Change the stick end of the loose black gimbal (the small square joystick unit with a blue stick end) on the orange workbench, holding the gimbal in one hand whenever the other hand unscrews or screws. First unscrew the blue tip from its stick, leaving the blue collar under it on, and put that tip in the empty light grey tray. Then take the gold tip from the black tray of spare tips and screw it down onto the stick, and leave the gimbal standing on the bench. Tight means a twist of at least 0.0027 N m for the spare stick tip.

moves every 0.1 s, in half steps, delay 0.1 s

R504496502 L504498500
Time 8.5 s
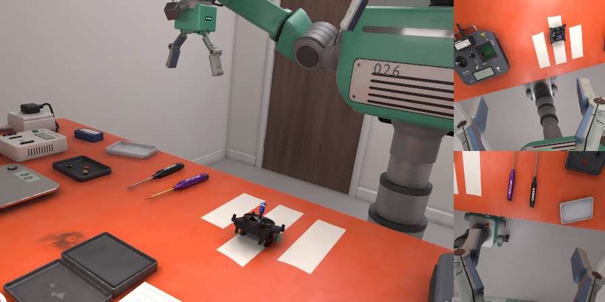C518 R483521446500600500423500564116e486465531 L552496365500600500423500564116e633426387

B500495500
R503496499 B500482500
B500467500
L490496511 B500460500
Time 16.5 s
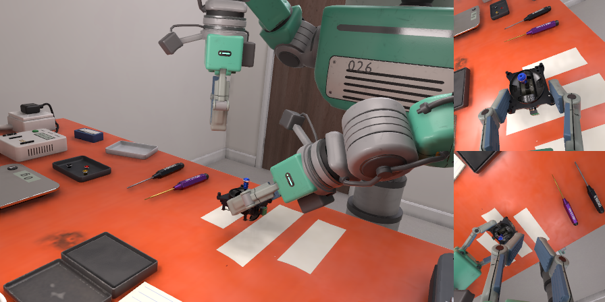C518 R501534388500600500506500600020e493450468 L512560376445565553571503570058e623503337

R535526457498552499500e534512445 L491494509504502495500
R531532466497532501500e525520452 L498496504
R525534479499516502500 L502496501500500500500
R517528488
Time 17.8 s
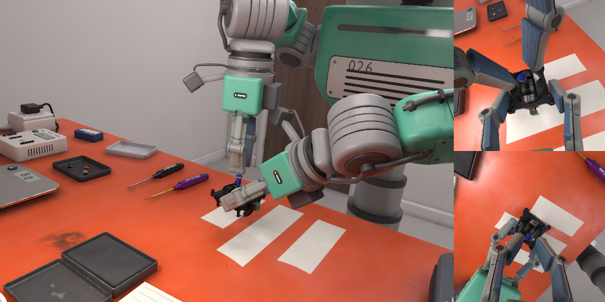C518 R508548379500600500533500594020e500455455 L510560377447565554572501570058e621503338

R501514503 L500498500499500502500
R501512503 L501496503499500502500
L501496503499500502500
hold
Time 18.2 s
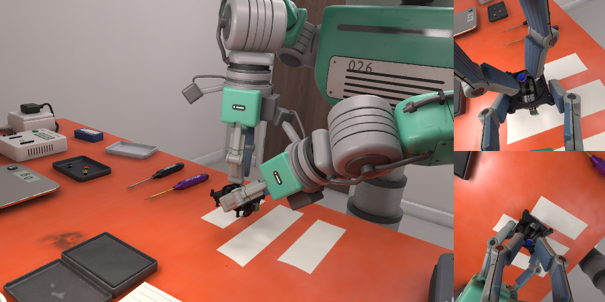C518 R508551379500600500533500594020e500456455 L510560377446565554572502570058e621504338

hold
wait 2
R501496503501498498488
hold
R499498502500500500500
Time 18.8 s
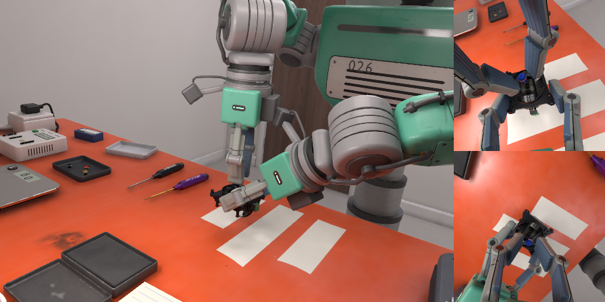C518 R508550379500600500532500595020e500456455 L510560377446564554572502570058e621504338

hold
R501496503500492500500
R501496503500450500500e479522501
R501496503498406499497
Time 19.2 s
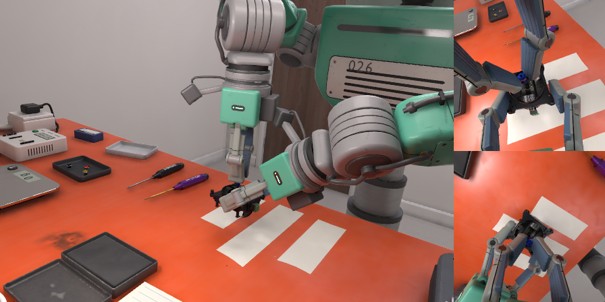C518 R508550379500600500527500596011e498458455 L510560377446564554572502570058e621504338

R501498503498382499497e464538505
R501498503499378502497
R502498501499376502504e471540502
R502496501500376500500
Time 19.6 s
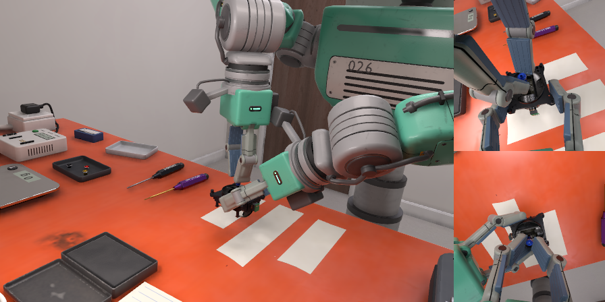C518 R508550379500600500446500584011e492464457 L510560377446565554572502570058e621504338

R501498503500376500500e475538502
R501498503500378500500
R501498503500378500500e480536500
R501496503499376502500
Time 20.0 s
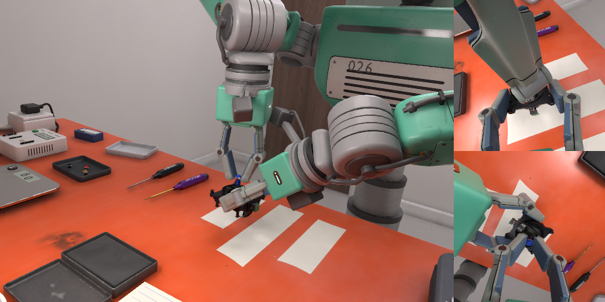C518 R508550379500600500401500510011e487470458 L510560377446565554572502570058e621504338

R501498503499376502500e485532500
R501498503500376500500
R503498503500378500500e487530499
R502496501500378500500
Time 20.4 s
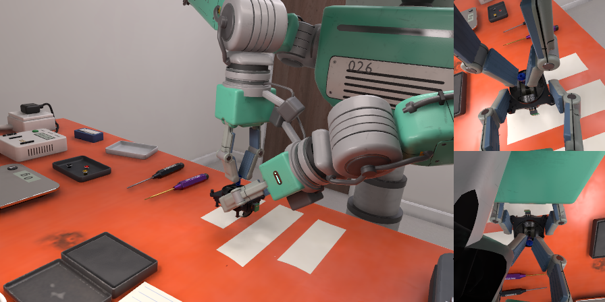C518 R507550379500600500430500429011e484475459 L510560377446565554572502570058e621504338

R502496501500378500500e490530498
R502496501500376500500
R501498503499376502500e492528498
R503498503499376502500
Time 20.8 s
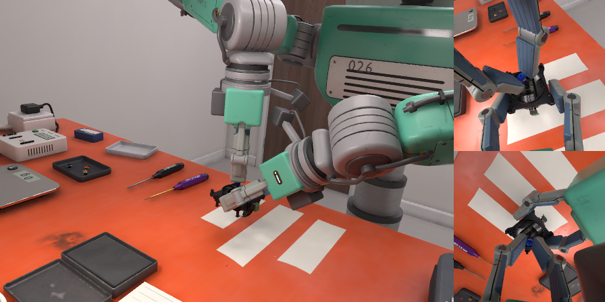C518 R507550379500600500512500401011e482480459 L510560377446564554572502570058e621504338

R503498503500378500500e493528497
R502496501500378500500
R501498503500378500500e495524496
R501498503500384500510
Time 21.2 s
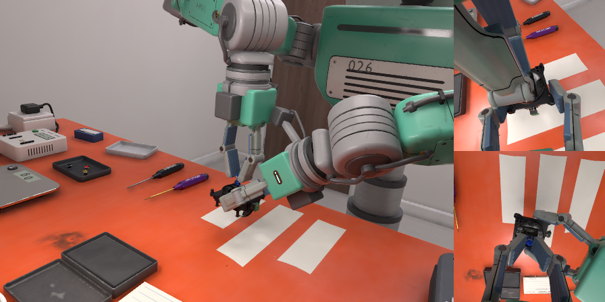C518 R508550379500600500584500446011e480484459 L510560377446565554572502570058e621504338

R501496503500424500507
hold
hold
R502498501500508500500
